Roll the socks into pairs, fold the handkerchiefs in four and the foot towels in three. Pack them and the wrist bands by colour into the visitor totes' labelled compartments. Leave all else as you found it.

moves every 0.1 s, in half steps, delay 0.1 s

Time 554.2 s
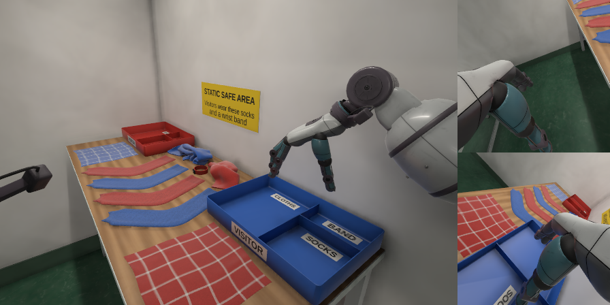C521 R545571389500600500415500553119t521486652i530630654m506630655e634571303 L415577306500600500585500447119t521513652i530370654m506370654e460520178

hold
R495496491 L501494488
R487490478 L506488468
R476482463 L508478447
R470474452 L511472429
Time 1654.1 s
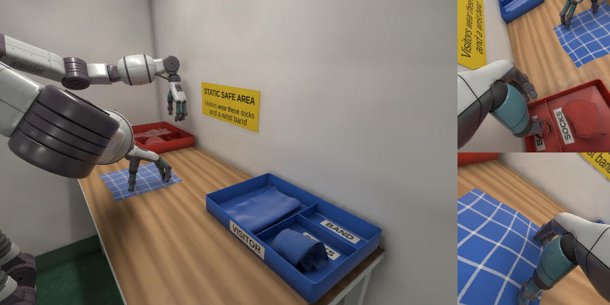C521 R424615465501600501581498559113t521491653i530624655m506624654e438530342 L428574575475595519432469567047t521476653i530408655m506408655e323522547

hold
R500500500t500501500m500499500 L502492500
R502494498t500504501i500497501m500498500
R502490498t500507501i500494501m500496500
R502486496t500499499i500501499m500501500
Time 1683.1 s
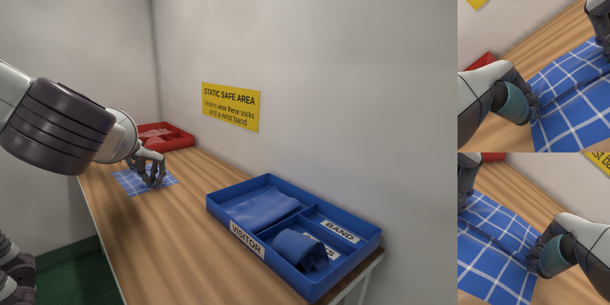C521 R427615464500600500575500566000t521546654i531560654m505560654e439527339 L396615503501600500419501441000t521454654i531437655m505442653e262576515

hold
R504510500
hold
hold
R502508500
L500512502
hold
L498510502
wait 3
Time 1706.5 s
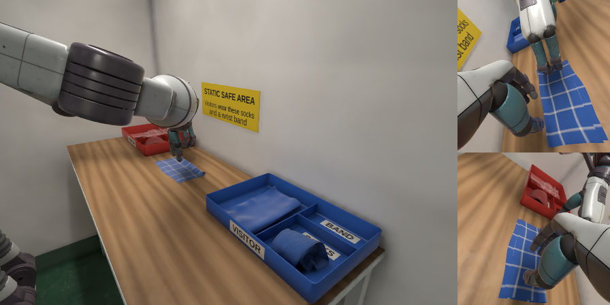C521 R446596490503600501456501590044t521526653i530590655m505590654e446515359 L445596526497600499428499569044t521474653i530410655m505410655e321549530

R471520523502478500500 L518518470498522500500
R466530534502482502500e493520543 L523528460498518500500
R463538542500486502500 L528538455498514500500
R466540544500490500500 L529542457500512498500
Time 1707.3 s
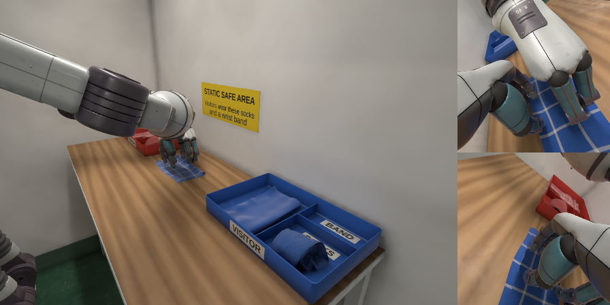C521 R436611501503600502441500581044t521526653i530590655m505590654e442525374 L452611514497600498441500581044t521474653i530410655m505410655e333550520

R500518502 L500518500
hold
L500500500
hold
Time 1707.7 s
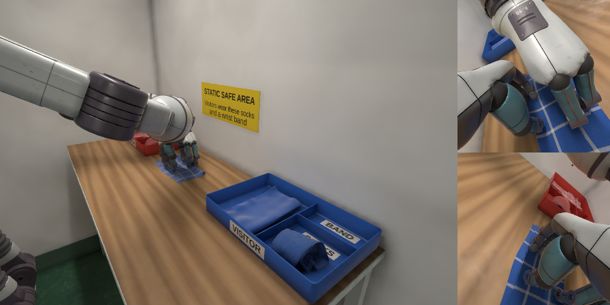C521 R436613502503600503441500581044t521526653i530590655m505590654e441526375 L453613514497600498441500581044t521474653i530410655m505410655e333551519

hold
hold
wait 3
R498500500
hold
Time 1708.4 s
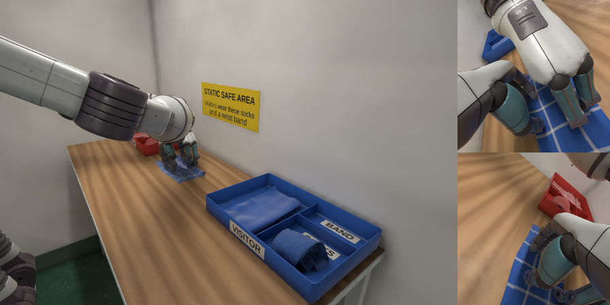C521 R436613502503600503441500581044t521526653i530590655m505590654e441526374 L452613514497600498441500581044t521474653i530410655m505410655e333551519

R498500500
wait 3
R502502498 L500502500
R502504496 L500504498
R503504494
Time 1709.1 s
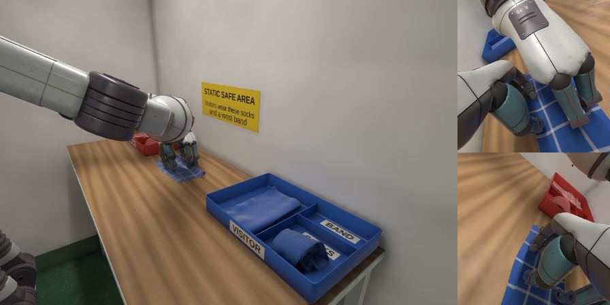C521 R436613501503600503441500581044t521526653i530590655m505590654e441526374 L452613513497600498441500581044t521474653i530410655m505410655e333551519

R502504496 L502504498498500500500
hold
hold
hold
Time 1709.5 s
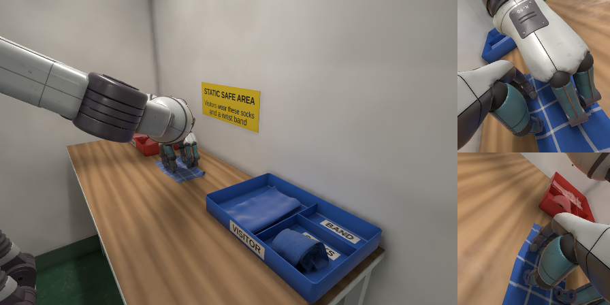C521 R436614501503600503441500581044t521526653i530590655m505590654e441527374 L453614513497600497441501581044t521474653i530410655m505410655e333551519

hold
R500502500
R500506500 L500504500
R500508500 L500508500
R500508500 L500510498
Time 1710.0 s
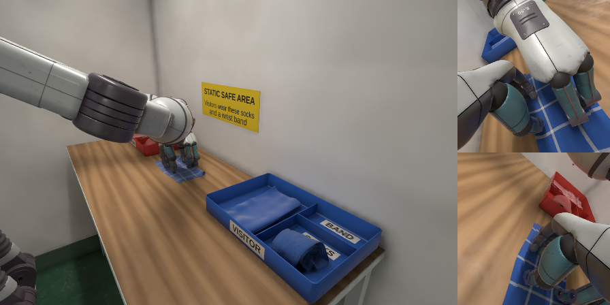C521 R436614501503600503441500581044t521526653i530590655m505590654e441527374 L453615513497600497441501581044t521474653i530410655m505410655e333551518

L500508500
R500508500 L498510500
Lm501499500
L500510502
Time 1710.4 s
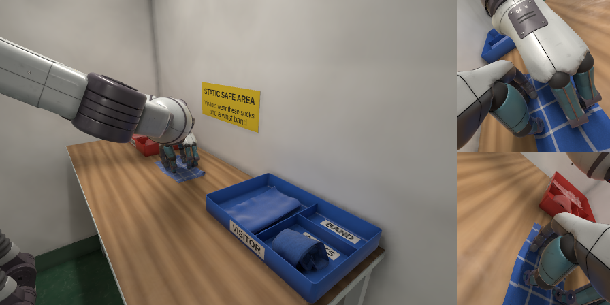C521 R436614501503600503441500581044t521525653i530590655m505590654e441527374 L453615513498600497441501581044t520474653i530410655m506410654e333551518

L500510502500500500500
L500508502t502500500
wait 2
Rt500502500i500498500m500499500 Lt501498501i500503500m500501501
Rt500506500i500495500m500495500 Lt501495501i500506500m500505501
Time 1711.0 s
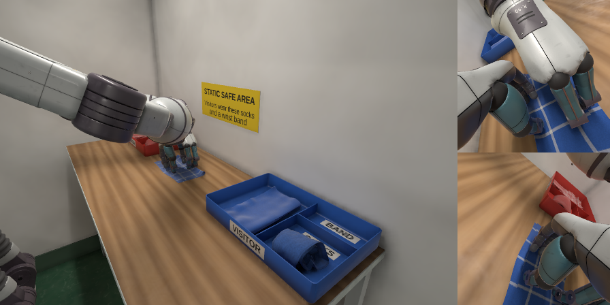C521 R436614501503600503441500581044t521525653i530590654m505590654e441527374 L453615513498600498441501581044t521474653i530410655m506410654e333551518

R502506498t500509500i500491500m500492500 L500506502t501492500i500509500m500508500
Rt501511500i500489500m500490500 Lt501489500m499510500
Rt501505499i500496499m500499500 L502506502t501494500i500506500m499505500
Rt502517496i500489497m501495498 Lt500495500i500505500m500505500
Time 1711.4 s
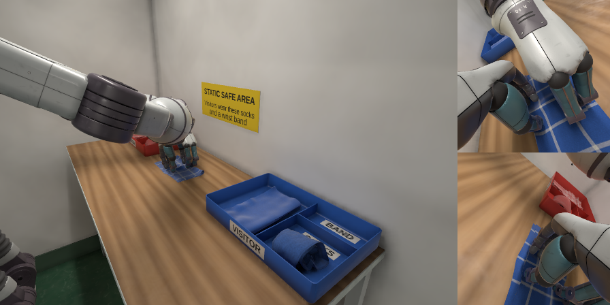C521 R436614501503600503441500581026t521534653i529581655m505581654e441527374 L452615513498600498441501581027t521467654i530419655m506420654e333551519

Rt503527491i500483494m501491497 Lt500495500
Rt503527491i500483495m500490497 Lt501487497i500507498m500504499
Ri500489497m500493498 Lt502477493i500514495m500508497
R500504502t501513495m500495499 Lt502480493
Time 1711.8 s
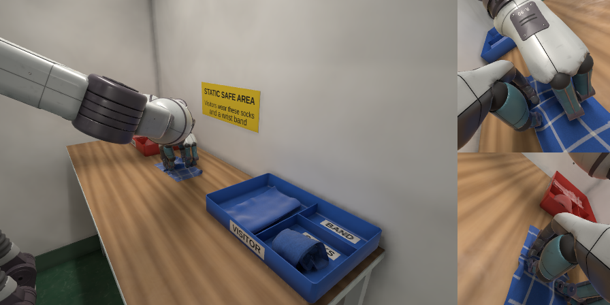C521 R436615501503600503441500581000t523552648i530571652m506574652e441527374 L453615513498600498441501581012t522458652i530427654m506424654e333551519

R500506500t501511497i500490497 Lt501492498i500505499m500504500
Rt501507498i500492498m500498500 L500506500t500499500i499501500m500500501
R500508498t500503500i500495499m500500501 Lt500502501i499500501
R500510500t499500501i500497500 L500508500t499503501m500499501
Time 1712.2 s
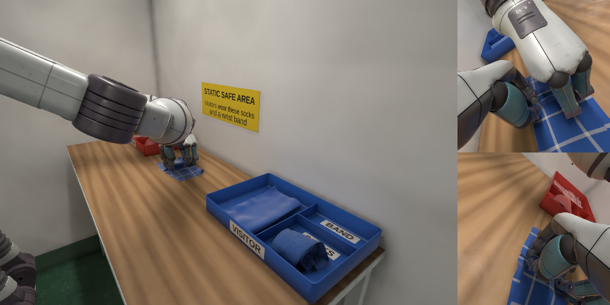C521 R436615501503600503441500581000t523552649i530570653m506571652e441527374 L453615513498600497441501581000t522450650i530431653m506429653e333551518

Rt499497501i500499500m500501501 L500510500t499504501i500499501
R500512498t499496502i500500501 Lt499504502
Rt500496502i500501501m500501502 Lt500504501i500498501
Rt500495502i500503501 Lt500504501i500497501
R500512498i500503501 Lt500504501m500499501
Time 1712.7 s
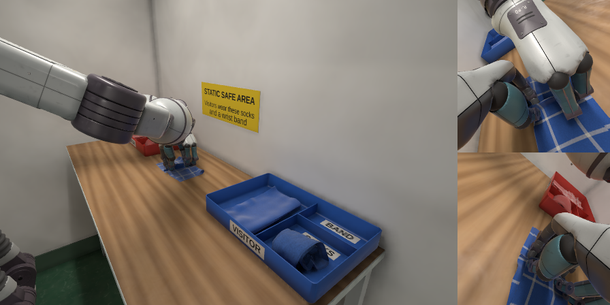C521 R436615501503600503441499581002t522549651i530569653m506573654e441527374 L453615513498600497441501581004t522454651i529430653m506429653e333551518

Ri500502501
Ri500502501
Lt500504501m500498501
R502510498t500492502i500506502m500503501 Lt500506501i501495501m500495501
R502508498500500502500t500485502i500514502m500511501 Lt500513502i501487502m500488502
R502506498t500478502i500515501m500515500 Lt500519502i500481501m500484501
Rt500480501i500515500m500516499 Lt500519502i500482501m500483501
